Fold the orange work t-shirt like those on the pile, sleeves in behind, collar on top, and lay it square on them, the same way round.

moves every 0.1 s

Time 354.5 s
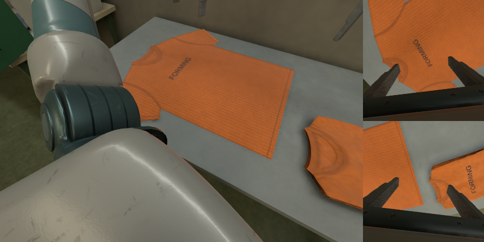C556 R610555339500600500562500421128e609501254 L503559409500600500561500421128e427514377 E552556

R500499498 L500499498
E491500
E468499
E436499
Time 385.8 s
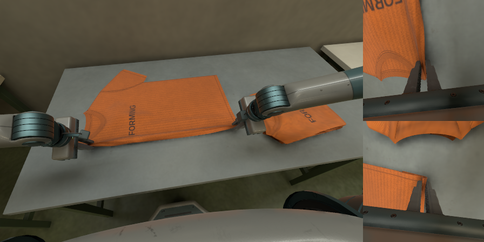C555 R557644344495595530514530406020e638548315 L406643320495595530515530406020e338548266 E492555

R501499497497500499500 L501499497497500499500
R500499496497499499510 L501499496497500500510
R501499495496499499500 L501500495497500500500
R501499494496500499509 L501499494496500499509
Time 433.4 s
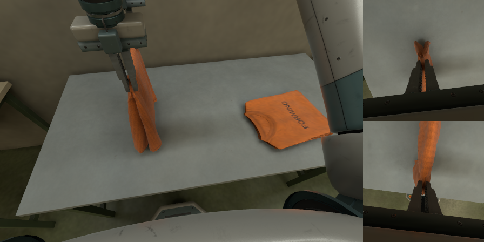C555 R463576331500600500599500515009e547504342 L455576383500600500599500515008e400506318 E492555

R501474499e500477501 L500474500e502477502
R501476499e500478502 L500476499e502478502
R501481499e500481503 L501481499e501480503
Re499489502
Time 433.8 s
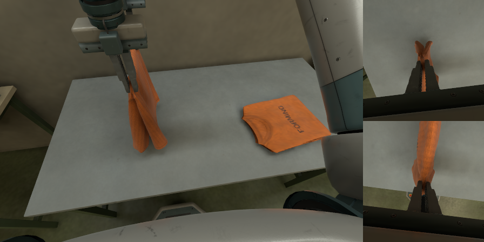C555 R463577331500600500599500515009e547505342 L455578383500600500599500515008e400506318 E492555

hold
hold
hold
hold
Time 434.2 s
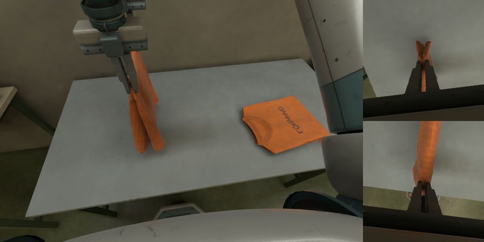C555 R463578331500600500599500515009e547504342 L455578383500600500599500516008e400506318 E492555

hold
hold
hold
hold
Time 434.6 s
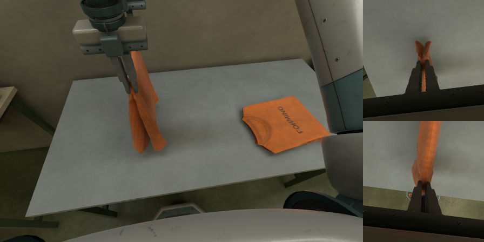C555 R463578331500600500599500515009e547504342 L455578383500600500599500515008e400506318 E492555

hold
hold
B499498500
B498492501
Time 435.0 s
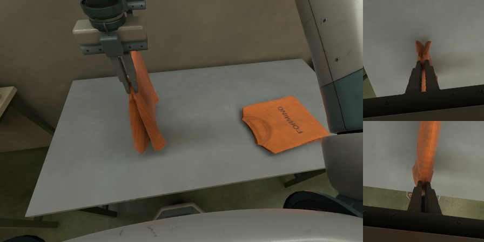C555 R464578331500600500599500515009e548504342 L455578383500600500599500515008e400506318 E492555

B496483503
B494474504
B492465505
B490458506
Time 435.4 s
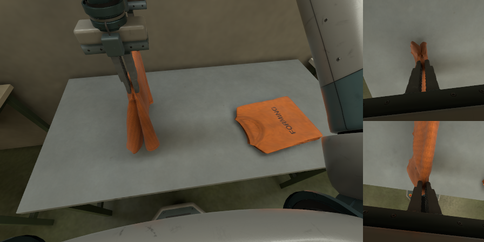C555 R464578331500600500599500515009e547504342 L456578383500600500599500515008e399506319 E492555

B488452507
B486446507
B486441508
B485437509
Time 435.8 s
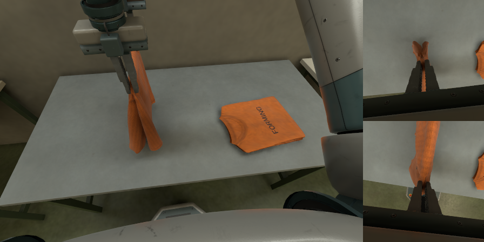C555 R464578331500600500599500515009e545504342 L455578383500600500599500515008e398506319 E492555

L502498499 B484434510
B483432510
B484432510
B484432510
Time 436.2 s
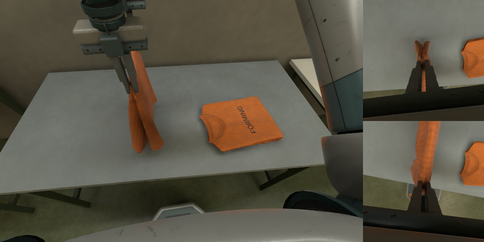C555 R463578331500600500599500515009e544504342 L455578383500600500599500515008e396506319 E492555

B484433510
B484436509
B485440508
B487445508
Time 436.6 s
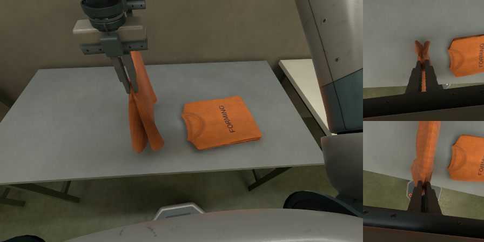C555 R463578331500600500599500515009e544504342 L455578383500600500599500515008e397506319 E492555

B488450507
B489456506
B491464505
B493472504
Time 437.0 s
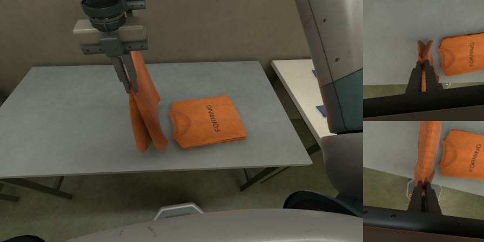C555 R463578331500600500599500515009e545504342 L455578383499600500599501515008e398506319 E492555

B495480503
B497488502
hold
hold
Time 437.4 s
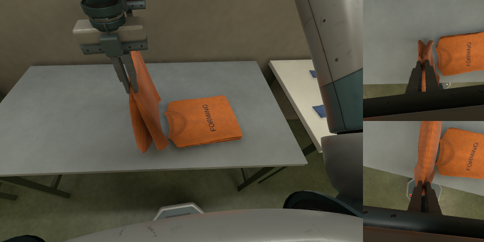C555 R463578331500600500599500515009e547504342 L455578383500600500599500515008e400506318 E492555

hold
hold
hold
hold
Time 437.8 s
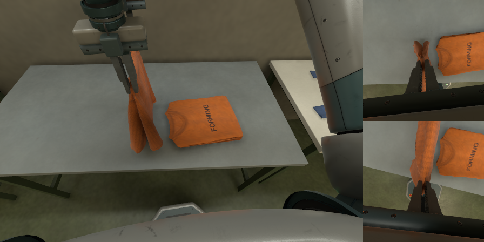C555 R464578331500600500599500515009e548504342 L455578383500600500599500515008e400506318 E492555

hold
hold
hold
hold
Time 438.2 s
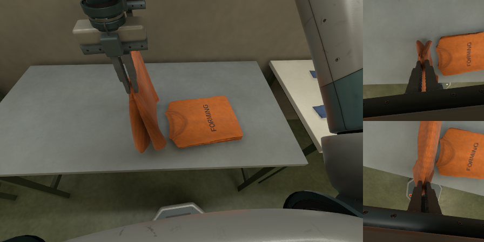C555 R463578331500600500599500515009e547504342 L455578383500600500599500515008e400506318 E492555

hold
hold
hold
hold
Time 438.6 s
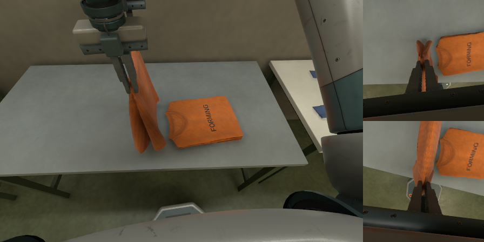C555 R463578331500600500599500515009e547504342 L455578383500600500599500515008e400506318 E492555

hold
hold
hold
hold
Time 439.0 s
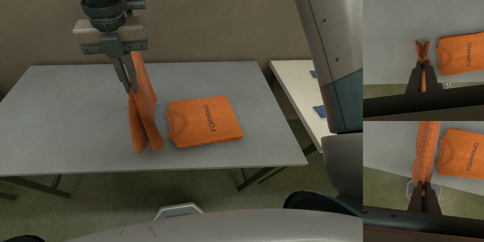C555 R463578331500600500599500515009e547504342 L455578383500600500599500515008e400506318 E492555

hold
hold
hold
hold
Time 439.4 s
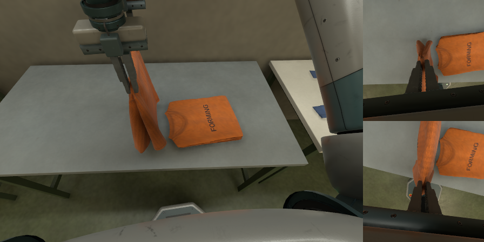C555 R463578331500600500599500515009e547504342 L455578383500600500599500515008e400506318 E492555

hold
hold
hold
hold
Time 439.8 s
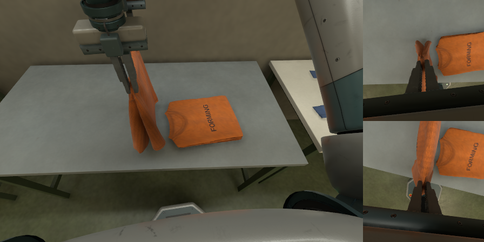C555 R463578331500600500599500515009e547504342 L455578383500600500599500515008e400506318 E492555

hold
hold
R501501499 L501500499
R501503499 L501502499
R502506500 L501506500
